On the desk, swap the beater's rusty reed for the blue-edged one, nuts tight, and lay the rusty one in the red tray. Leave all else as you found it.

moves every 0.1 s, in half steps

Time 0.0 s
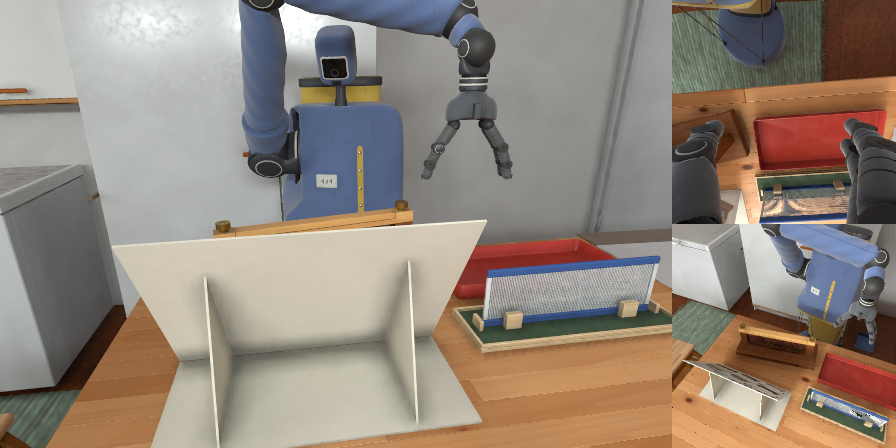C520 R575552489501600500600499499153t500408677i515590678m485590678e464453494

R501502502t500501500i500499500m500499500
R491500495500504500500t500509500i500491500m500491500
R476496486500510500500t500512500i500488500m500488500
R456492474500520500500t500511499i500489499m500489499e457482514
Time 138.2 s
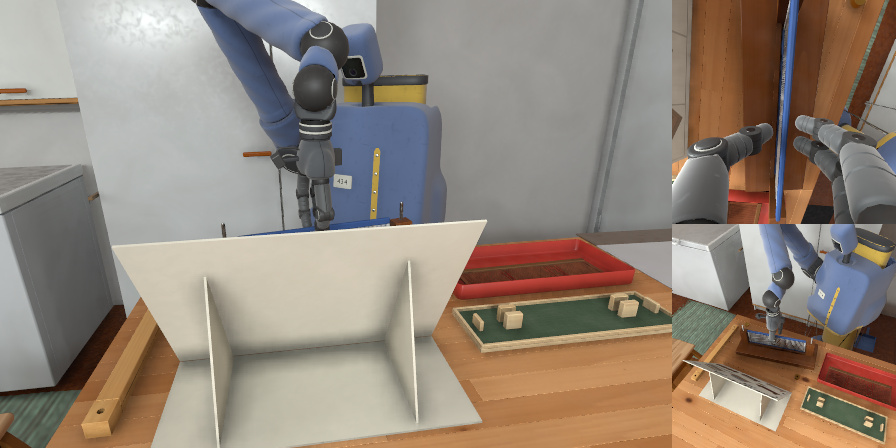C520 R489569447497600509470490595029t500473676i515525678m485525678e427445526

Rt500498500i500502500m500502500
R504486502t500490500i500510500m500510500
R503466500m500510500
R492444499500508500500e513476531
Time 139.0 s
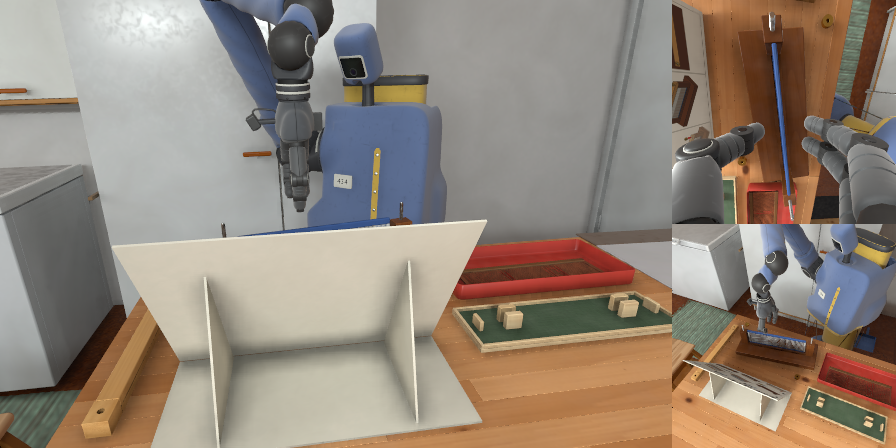C520 R481552444499600508485492599051t500463676i515536678m485536678e425440535

R410474473498544501500
R410482473498546501500
R410490473497548503500
R407498473498552504500
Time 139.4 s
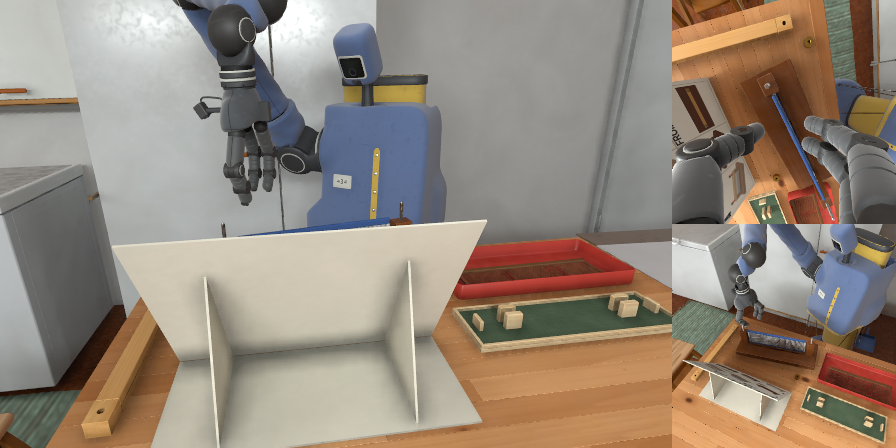C520 R458546437503600506524493597051t500463676i515536678m485536678e413445536

R407502473498554504500
R409504471497552505500
R406506471497552505500e472518494
R410514473498554504500e471522493
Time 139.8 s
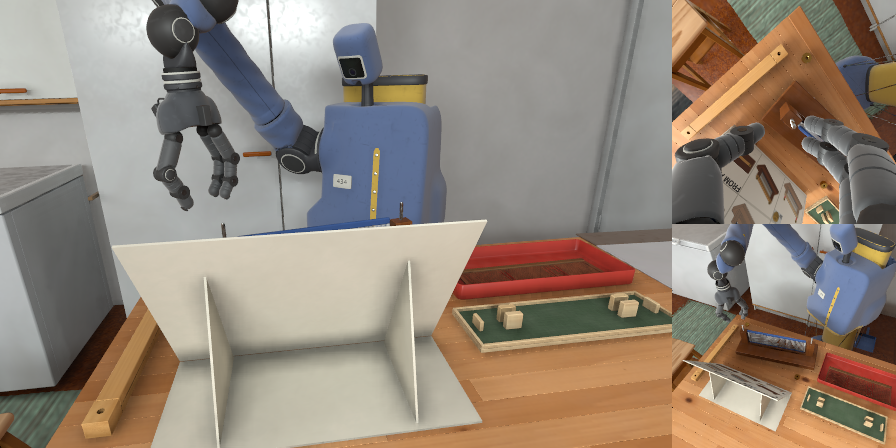C520 R436547430503600504561495579051t500463676i515536678m485536678e404450536

R418526477498554504500
R435552481497550505500
R452578485497548505500
R465592490498546504500
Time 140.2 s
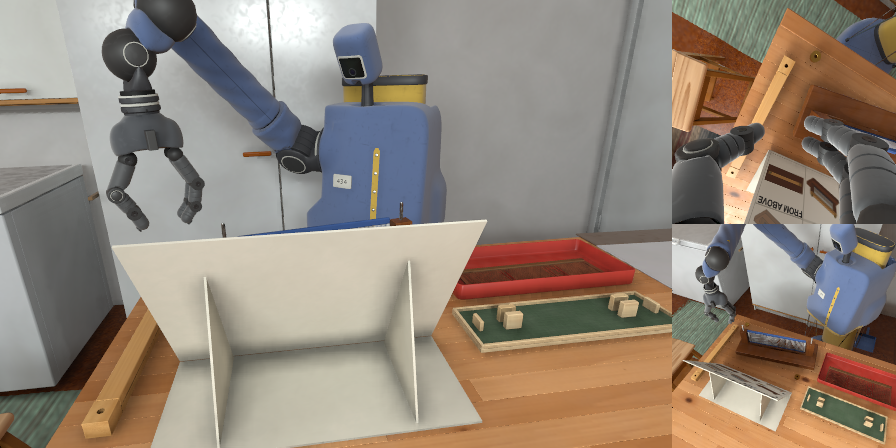C520 R421555426503600502585497553051t500463676i515536678m485536678e394459532

R472596492498544504500e455554477
R476592493498538504500e462550479
R478588495498534504500e464552478
R482574497498526501500e469544481
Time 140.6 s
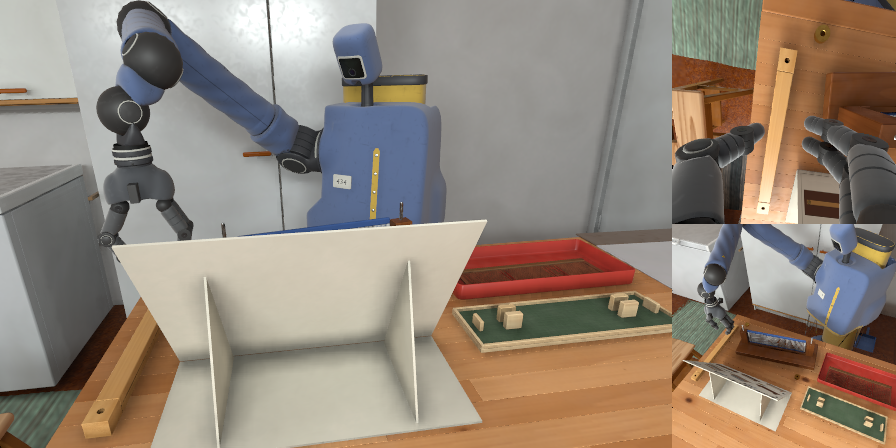C520 R415576423501600501597499523051t500463676i515536678m485536678e385471527

R489554499498516501500
R496530501
hold
R503500500500500500500
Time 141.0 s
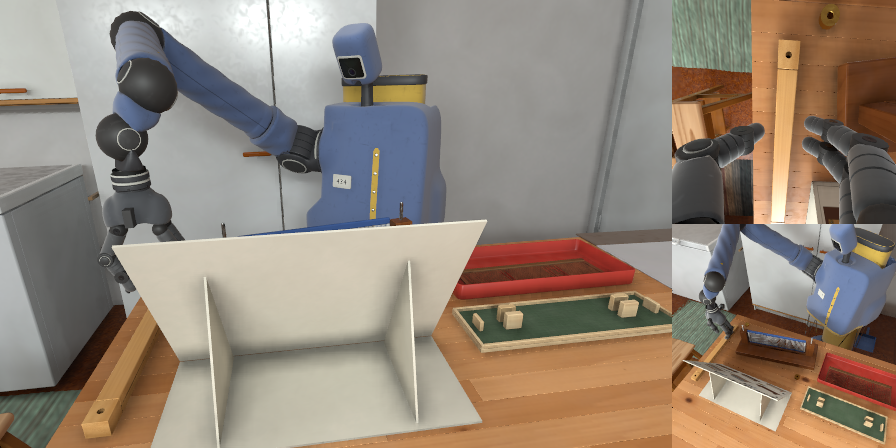C520 R412586423500600500599500513051t500463676i515536678m485536678e382475526

hold
hold
hold
hold
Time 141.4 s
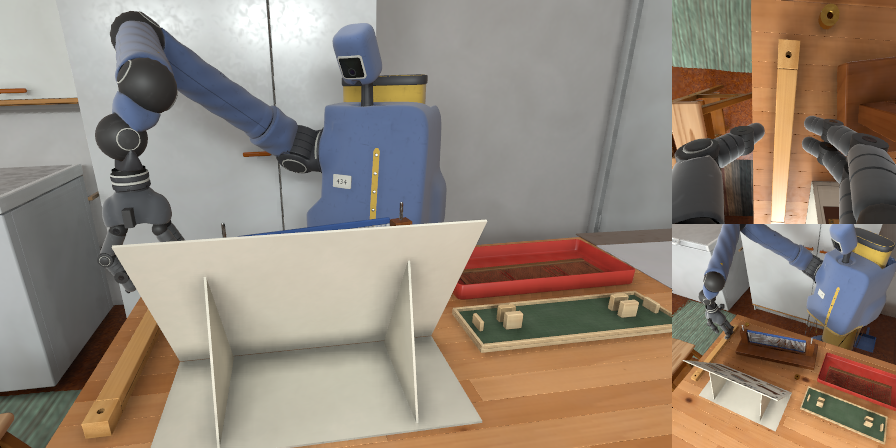C520 R412586423500600501599500513051t500463676i515536678m485536678e382475526

R506506482t500501500i500499500m500499500
R508514460t500507499i500495499m500494499
R510528437t500503500i500497500m500497500
R511536426498500501500t500510498i500492499m500492499
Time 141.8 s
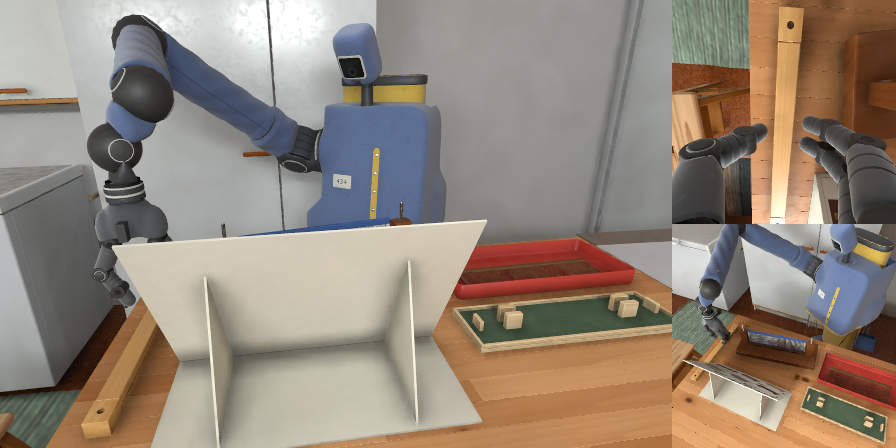C520 R413589414501600501599499513043t500467676i515533677m485532678e386478518

R509542436t500497501i500502501m500502501
R507540455e521526459
R505534478
R503528495m500502500
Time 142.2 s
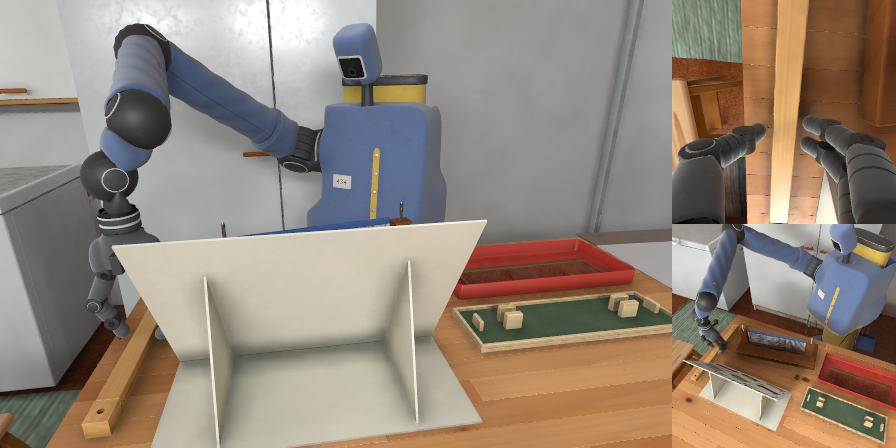C520 R414598404500600501599500513047t500465677i515534678m485534678e391484508

R503514500
hold
R503500500498500501500
hold
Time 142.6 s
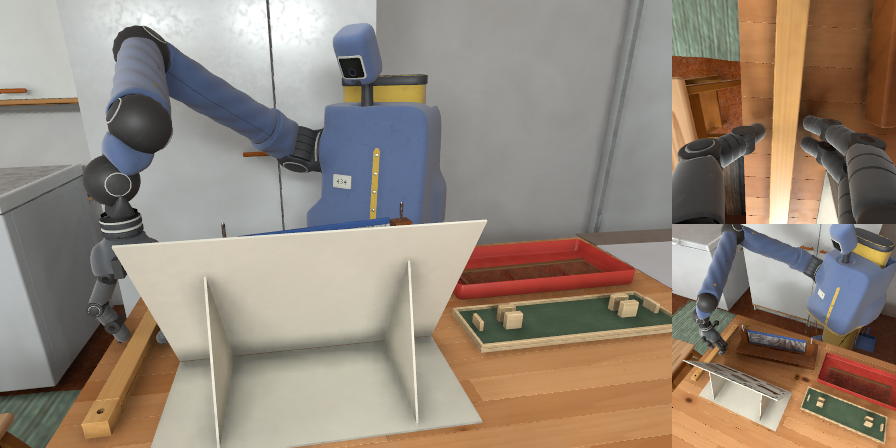C520 R414600403500600500599500513048t500464677i515534678m485534678e390485508

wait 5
R501498502
hold
hold
hold
Rt500505500i500495500m500495500
